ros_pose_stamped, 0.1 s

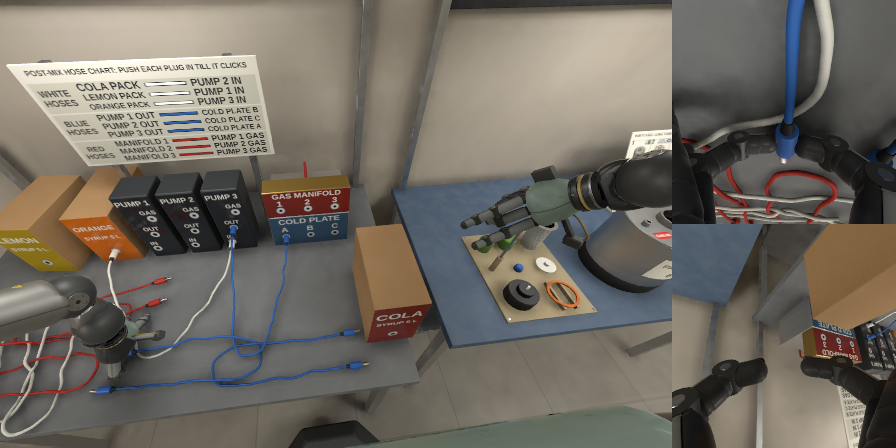R 491 -388 329, 54 38 -75, -57 82 0, 25, tips 0 -22 129, 23 102 130, 0 21 130, -23 101 131. L 416 487 4, 8 32 -94, -100 0 -9, 12, tips 0 17 129, 23 -93 137, 0 -12 130, -23 -88 140. Base. Camera 132 -11 738, 66 -9 -74, -13 -99 0
right_pose: {position: {x: 0.4911, y: -0.3878, z: 0.3290}, orientation: {x: -0.283, y: 0.892, z: 0.105, w: 0.336}}
right_gripper: {position: 0.0254}
right_thumb: {thumb_x: 0.0000, thumb_y: -0.0223, thumb_z: 0.1288}
right_index: {index_x: 0.0230, index_y: 0.1016, index_z: 0.1301}
right_middle: {middle_x: 0.0000, middle_y: 0.0208, middle_z: 0.1305}
right_ring: {ring_x: -0.0230, ring_y: 0.1007, ring_z: 0.1309}
left_pose: {position: {x: 0.4158, y: 0.4867, z: 0.0041}, orientation: {x: -0.704, y: 0.690, z: 0.083, w: 0.146}}
left_gripper: {position: 0.0116}
left_thumb: {thumb_x: 0.0000, thumb_y: 0.0171, thumb_z: 0.1289}
left_index: {index_x: 0.0230, index_y: -0.0935, index_z: 0.1369}
left_middle: {middle_x: 0.0000, middle_y: -0.0122, middle_z: 0.1302}
left_ring: {ring_x: -0.0230, ring_y: -0.0878, ring_z: 0.1403}
base: {forward: 0.0000, left: 0.0000, turn_left: 0.000}

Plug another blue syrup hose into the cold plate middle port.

right_pose: {position: {x: 0.4911, y: -0.3876, z: 0.3291}, orientation: {x: -0.283, y: 0.892, z: 0.104, w: 0.336}}
right_thumb: {thumb_x: 0.0000, thumb_y: -0.0221, thumb_z: 0.1288}
right_index: {index_x: 0.0230, index_y: 0.1033, index_z: 0.1285}
right_middle: {middle_x: 0.0000, middle_y: 0.0205, middle_z: 0.1312}
right_ring: {ring_x: -0.0230, ring_y: 0.1029, ring_z: 0.1294}
left_pose: {position: {x: 0.4033, y: 0.4901, z: 0.0056}, orientation: {x: -0.703, y: 0.691, z: 0.087, w: 0.143}}
left_gripper: {position: 0.0000}
left_thumb: {thumb_x: 0.0000, thumb_y: 0.0118, thumb_z: 0.1265}
left_index: {index_x: 0.0230, index_y: -0.0889, index_z: 0.1400}
left_middle: {middle_x: 0.0000, middle_y: -0.0041, middle_z: 0.1261}
left_ring: {ring_x: -0.0230, ring_y: -0.0823, ring_z: 0.1433}
base: {forward: 0.0000, left: -0.0001, turn_left: 0.000}
